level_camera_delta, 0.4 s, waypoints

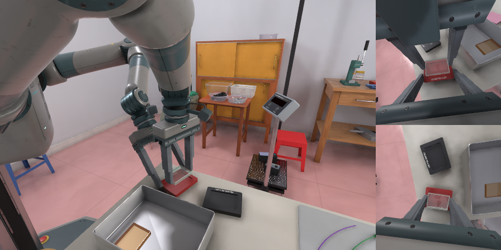R -31 339 453, 0 100 0, -69 0 -73, 69. L -55 366 475, 45 79 -42, -69 1 -73, 96. Camera 385, -1 39 92, 100 2 0

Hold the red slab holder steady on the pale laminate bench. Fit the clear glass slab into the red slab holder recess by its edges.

R499512500500499500490 L500501500499499500490
